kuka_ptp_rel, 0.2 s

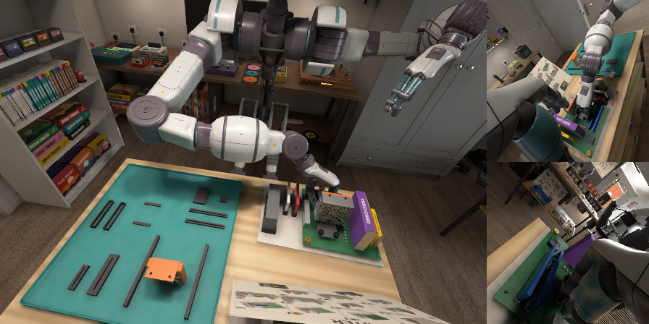R joints 93 18 -96 115 41 -48 15, 515 251 60, 29 10 -95, 1 99 11, 1, tips 19 43 153, 24 72 154, 9 56 78. L joints 121 119 -71 139 118 -74 -17, 331 429 385, 0 0 -100, -77 64 0, 119, tips 21 12 152, 34 -127 155, 9 -129 155. Torso joints 479. Base. Camera 1056 16 694, -74 -7 -67, -15 99 7

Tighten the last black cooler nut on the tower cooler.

R: PTP_REL {A1 -1.19, A2 -0.27, A3 0.82, A4 0.52, A5 -2.58, A6 -2.43, A7 2.85}
R: GRIP(0.0)
